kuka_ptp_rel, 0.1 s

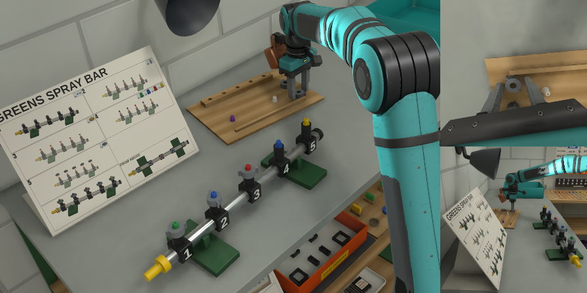R joints 19 25 82 0 72 -31, 849 -278 27, 0 0 -100, -20 98 0, 46. Base. Camera -133 446 782, 72 -33 -61, -49 -87 -10

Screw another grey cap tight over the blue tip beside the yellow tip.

PTP_REL {A1 0.07, A2 -0.17, A3 0.30, A4 0.30, A5 -0.44, A6 -0.16}
GRIP(25.6)
